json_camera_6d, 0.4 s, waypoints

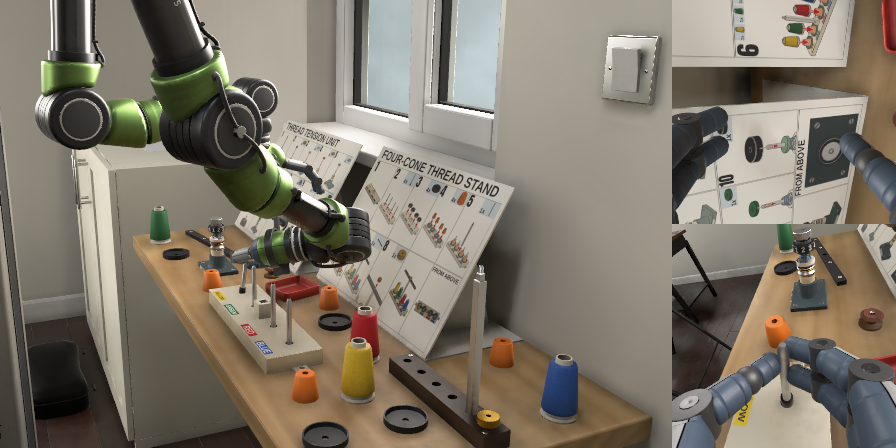R -161 64 1343, -55 19 81, 82 -3 57, 1, tips 0 -10 145, 12 8 146, -12 8 147. L -76 -43 1504, 60 68 42, -72 68 -8, 81, tips 0 50 146, 12 -48 147, -12 -48 147. Base. Camera 513, 1 -96 -27
{"right": {"position": [-0.161, 0.064, 1.343], "rotation": [-0.135, -0.981, 0.138, 0.822, -0.034, 0.568], "gripper": 0.001, "thumb": [0.000, -0.010, 0.145], "index": [0.012, 0.008, 0.146], "middle": [-0.012, 0.008, 0.147]}, "left": {"position": [-0.076, -0.043, 1.504], "rotation": [0.343, 0.255, -0.904, -0.724, 0.685, -0.082], "gripper": 0.081, "thumb": [0.000, 0.050, 0.146], "index": [0.012, -0.048, 0.147], "middle": [-0.012, -0.048, 0.147]}, "base": [0.000, 0.000, 0.000]}

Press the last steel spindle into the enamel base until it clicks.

{"right": {"position": [-0.170, 0.067, 1.338], "rotation": [-0.251, -0.965, 0.073, 0.828, -0.175, 0.532], "gripper": 0.000, "thumb": [0.000, 0.004, 0.138], "index": [0.012, -0.004, 0.142], "middle": [-0.012, -0.005, 0.141]}, "left": {"position": [-0.076, -0.043, 1.503], "rotation": [0.343, 0.256, -0.904, -0.725, 0.684, -0.081], "gripper": 0.081, "thumb": [0.000, 0.050, 0.146], "index": [0.012, -0.049, 0.147], "middle": [-0.012, -0.049, 0.147]}, "base": [0.000, 0.000, 0.000]}
